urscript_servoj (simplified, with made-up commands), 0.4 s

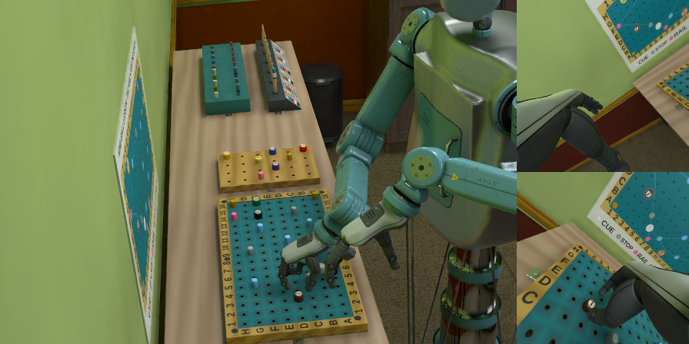R joints 37 -1 -70 79 -9 -91 86, 448 22 60, 6 -2 -100, 94 -34 6, 18, tips 15 23 125, 15 69 125, 7 43 67. L joints 88 84 -80 129 65 -69 50, 417 344 328, 0 0 -100, -100 0 0, 96, tips 15 12 123, 21 -106 124, 4 -106 125. Torso joints 440. Base. Camera 815 1382 1189, -18 -84 -51, -97 25 -6
right: servoj([0.6439, -0.0234, -1.2168, 1.3817, -0.1587, -1.5824, 1.5045])
right: rq_move(207)
right: set_thumb([0.015, 0.023, 0.125])
right: set_index([0.015, 0.069, 0.125])
right: set_middle([0.007, 0.043, 0.067])
left: servoj([1.5398, 1.4614, -1.4036, 2.2569, 1.1432, -1.2045, 0.8703])
left: rq_move(0)
left: set_thumb([0.015, 0.012, 0.123])
left: set_index([0.021, -0.106, 0.124])
left: set_middle([0.004, -0.106, 0.125])
set_torso([0.440])
set_base([0.000, 0.000, 0.0000])

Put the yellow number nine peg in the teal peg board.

right: servoj([0.6070, 0.2111, -1.1744, 1.6767, -0.1025, -1.6030, 1.4083])
right: rq_move(204)
right: set_thumb([0.015, 0.022, 0.125])
right: set_index([0.015, 0.070, 0.125])
right: set_middle([0.006, 0.044, 0.073])
left: servoj([1.5404, 1.4617, -1.4031, 2.2581, 1.1437, -1.2058, 0.8710])
